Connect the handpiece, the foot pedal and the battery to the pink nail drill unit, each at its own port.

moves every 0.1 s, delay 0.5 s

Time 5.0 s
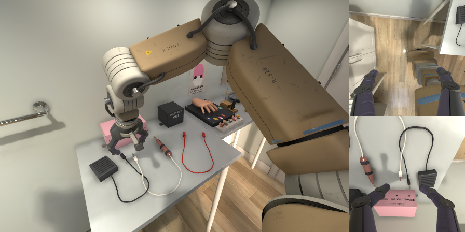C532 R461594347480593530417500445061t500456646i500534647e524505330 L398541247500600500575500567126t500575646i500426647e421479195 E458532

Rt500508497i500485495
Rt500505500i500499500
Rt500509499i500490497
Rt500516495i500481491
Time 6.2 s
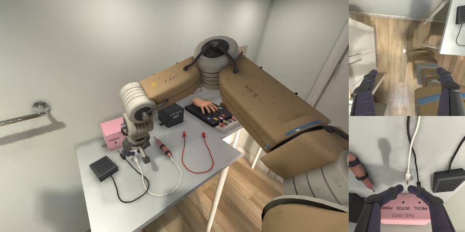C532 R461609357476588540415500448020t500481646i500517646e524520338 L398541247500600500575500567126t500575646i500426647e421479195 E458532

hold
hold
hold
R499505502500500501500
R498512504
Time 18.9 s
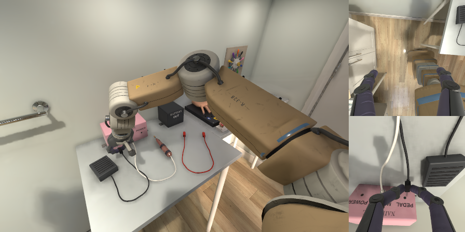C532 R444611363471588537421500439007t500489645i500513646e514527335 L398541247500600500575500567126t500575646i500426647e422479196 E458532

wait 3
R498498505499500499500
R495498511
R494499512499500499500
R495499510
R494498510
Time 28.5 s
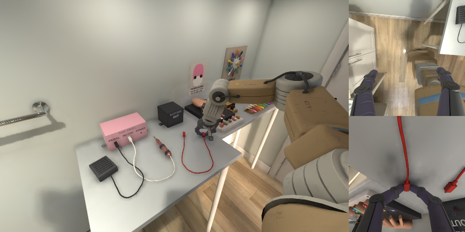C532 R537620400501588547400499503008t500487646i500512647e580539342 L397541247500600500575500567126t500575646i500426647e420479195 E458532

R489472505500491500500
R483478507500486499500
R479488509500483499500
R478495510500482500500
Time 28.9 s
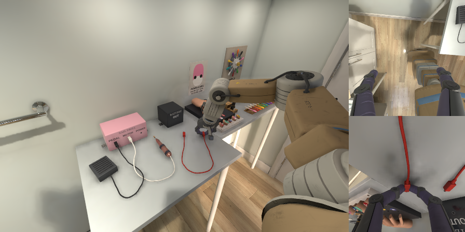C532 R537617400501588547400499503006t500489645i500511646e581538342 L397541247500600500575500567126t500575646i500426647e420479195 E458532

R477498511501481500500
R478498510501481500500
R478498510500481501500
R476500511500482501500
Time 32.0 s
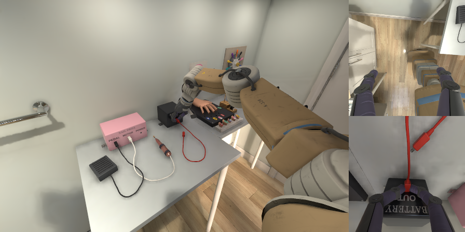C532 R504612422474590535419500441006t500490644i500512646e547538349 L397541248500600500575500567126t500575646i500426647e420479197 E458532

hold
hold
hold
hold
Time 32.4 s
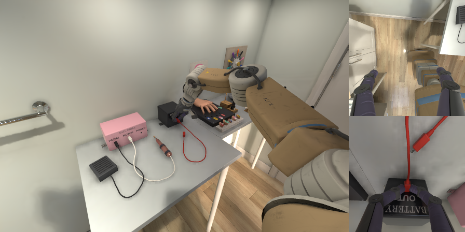C532 R505612420473589537419500441006t500489644i500511646e551537348 L397541248500600500575500567126t500575646i500426647e421479196 E458532

hold
Rt500516492i500474486
Rt500500499i500499500
Rt500498500i500502500
Rt500497500i500504500
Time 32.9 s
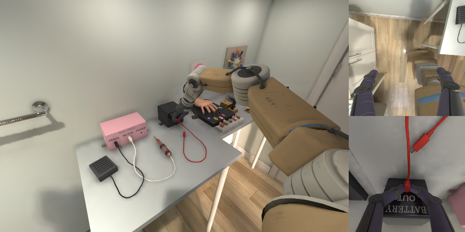C532 R505612420473589537419500441006t500489644i500511646e553536347 L398541247500600500575500567126t500575646i500426647e421479195 E458532

Rt500493500i500509499
Rt500490501i500509500
Rt500494501i500506500
Rt500498501i500502500
R501493497
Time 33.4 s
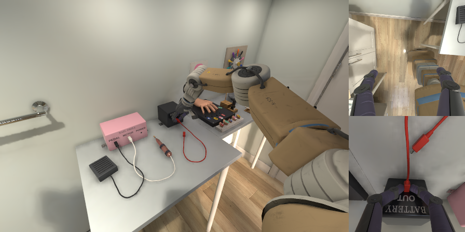C532 R505612420473589537419500441011t500486645i500514647e553536348 L398541247500600500575500567126t500575646i500426647e421479195 E458532

R504484494
R506480488500504500500
R507482482500511500500
R506490480500515500500
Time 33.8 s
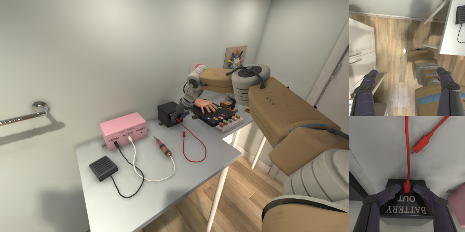C532 R505612420473589537419500441027t500478646i500522647e553537348 L398541247500600500575500567126t500575646i500426647e421479195 E458532

R505498481500516500500
R504502482500518500500
R504503481500519500500
R504503481500518500500
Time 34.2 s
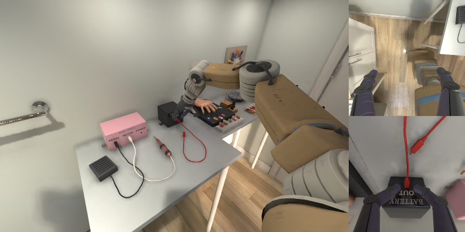C532 R507605416476589539415500448026t500478646i500521647e559533347 L398541247500600500575500567126t500575646i500426647e421479195 E458532

R504502481500518500500
R504502482500518500500
R504502483500517500500e487497501
R504502486500514500500
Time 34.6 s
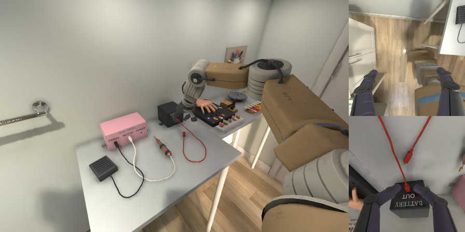C532 R509606409485589544405500468026t500478646i500521647e562532346 L398541247500600500575500567126t500575646i500426647e421479195 E458532

R502501489501510500500
R501500493500506499500
R501499496
hold
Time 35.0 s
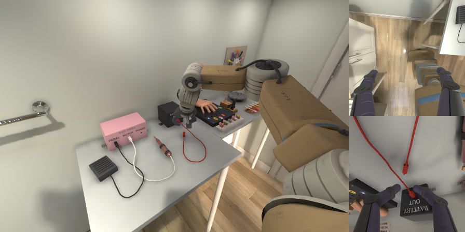C532 R512608401498588547400499498026t500478646i500521647e559532347 L398541247500600500575500567126t500575646i500426647e421479195 E458532

hold
R500498499
hold
hold
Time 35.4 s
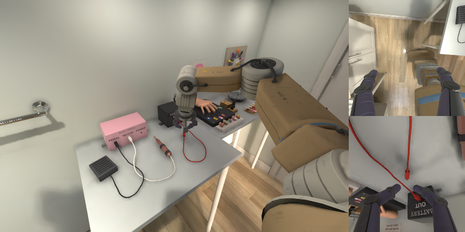C532 R512608398504588547400500508026t500478646i500521647e557532347 L398541247500600500575500567126t500575646i500426647e421479195 E458532

hold
R500505501
R500512503
R501518504
R501520503
R500517501
R500512499501500501500
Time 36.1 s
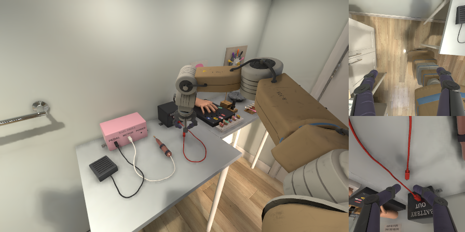C532 R512608398504588547400500508026t500478646i500521647e557532347 L398541247500600500575500567126t500575646i500426647e421479195 E458532

R500505498
hold
hold
hold
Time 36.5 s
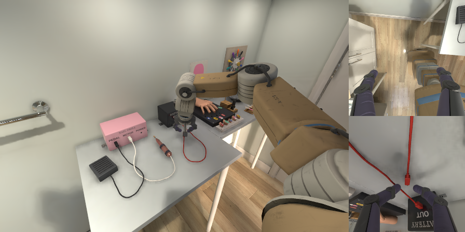C532 R513617401504588546400500508026t500478646i500521647e555537348 L398541247500600500575500567126t500575646i500426647e421479195 E458532

hold
hold
hold
Rt500505500i500495500
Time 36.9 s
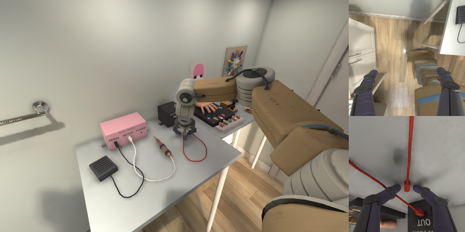C532 R513620401503588547400499508026t500479646i500521647e556538348 L398541247500600500575500567126t500575646i500426647e421479195 E458532

hold
Rt500505500i500495500
Rt500505500i500495500
Rt500505500i500495500
Rt500505500i500495500
Rt500503500i500498500
Rt500512494i500482491
R500499499t500524486i500465478
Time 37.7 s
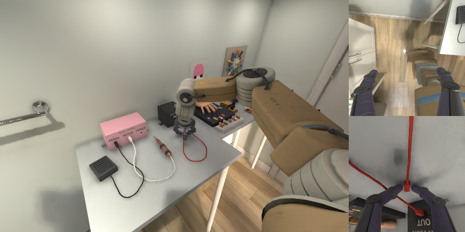C532 R513620401503588547400499508016t500484646i500517647e556538348 L398541247500600500575500567126t500575646i500426647e421479195 E458532

Rt500532479i500455466
R500492498t500526485i500462475
R500482498t500519489i500469482
R498471498500499500500t500513494i500477489
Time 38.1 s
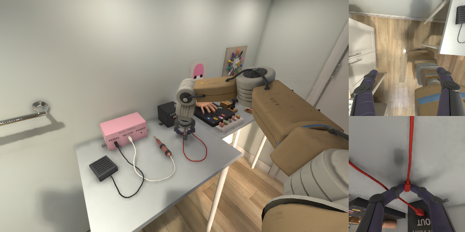C532 R513620401503588547400499508009t500488646i500513647e556538348 L398541247500600500575500567126t500575646i500426647e421479195 E458532

R493461496500497500500t500513494i500478489e496479497
R483464492500493500500e490475496
R471479488500487499500t500515493i500476488e485483497
R463493486500483499500t500514493i500478489e483495499
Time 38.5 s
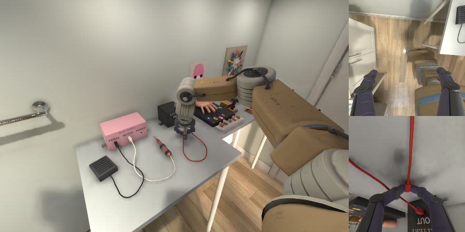C532 R513618401503588547400499508006t500490645i500512646e556537348 L398541247500600500575500567126t500575646i500426647e421479195 E458532

R461498485500482500500e483497499
R461498485500482500500e483502500
R461497484500481500500e483503500
R462499485500481500500
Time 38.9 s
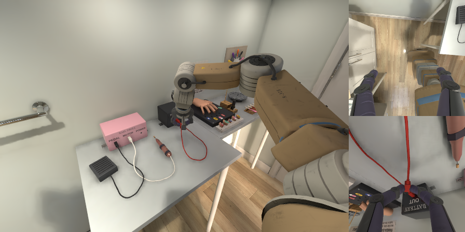C532 R505604398498588547400500496007t500489645i500512646e554528346 L398541247500600500575500567126t500575646i500426647e420479195 E458532

R461499485500482500500
R462502486500483501500
R465508488500485501500
R472513491500489500500
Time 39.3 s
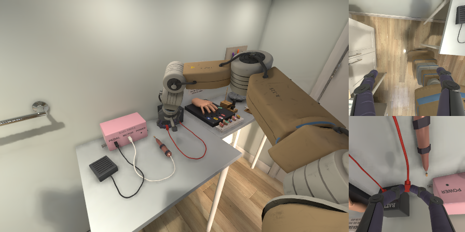C532 R489604393487588545404500472007t500489645i500512646e549528346 L398541247500600500575500567126t500575646i500426647e421479195 E458532

R482515495500494500500
R492512497
R498505499
hold
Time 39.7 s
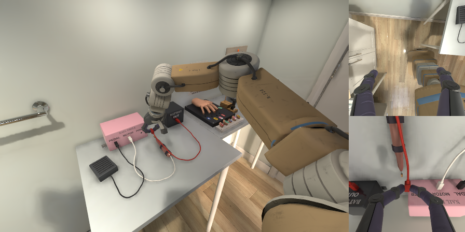C532 R473605387476588540415500448007t500489645i500512646e541529346 L398541247500600500575500567126t500575646i500426647e421479195 E458532

hold
R501498498
hold
hold
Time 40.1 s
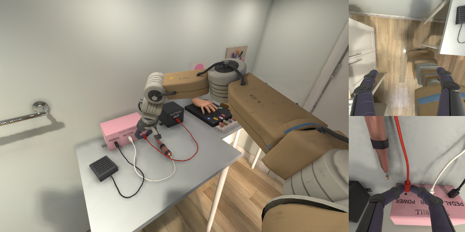C532 R465612385473588538419500441007t500489645i500512646e535533345 L398541247500600500575500567126t500575646i500426647e421479195 E458532

hold
hold
hold
R501499499
hold
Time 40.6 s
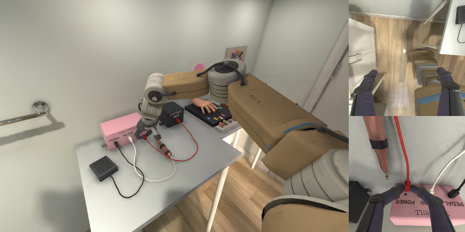C532 R465611385473588538419500442007t500489645i500512646e535533345 L398541247500600500575500567126t500575646i500426647e421479195 E458532

hold
R501498499
hold
R500498500
R498499504
R496499508
R495499509
R495498508
R495498506
R494498507501500501500t500515493i500475488
R494499509t500519490i500471484
